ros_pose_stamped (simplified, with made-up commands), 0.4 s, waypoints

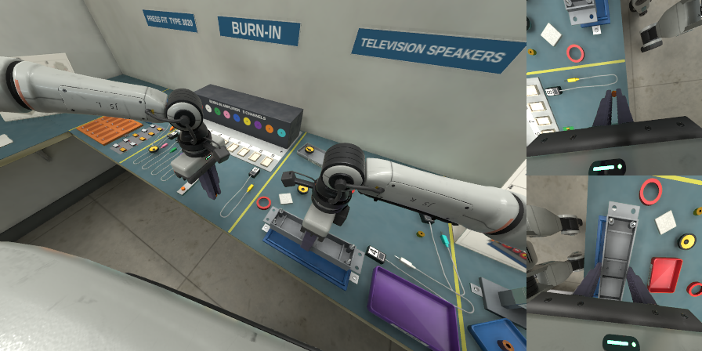R 375 -36 74, 0 0 -100, 97 -23 0, 57. L 400 259 112, 0 0 -100, -98 22 0, 11. Base. Camera 145 24 532, 64 21 -74, 31 -95 0
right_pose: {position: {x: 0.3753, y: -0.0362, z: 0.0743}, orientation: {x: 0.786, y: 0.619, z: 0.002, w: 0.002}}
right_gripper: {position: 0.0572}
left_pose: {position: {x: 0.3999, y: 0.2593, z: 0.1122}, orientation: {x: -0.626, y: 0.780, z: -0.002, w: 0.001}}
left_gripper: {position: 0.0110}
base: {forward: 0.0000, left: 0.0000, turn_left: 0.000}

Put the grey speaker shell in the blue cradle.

right_pose: {position: {x: 0.3588, y: -0.0394, z: 0.0504}, orientation: {x: 0.786, y: 0.619, z: -0.001, w: 0.000}}
right_gripper: {position: 0.0494}
left_gripper: {position: 0.0084}
base: {forward: -0.0001, left: 0.0000, turn_left: 0.000}
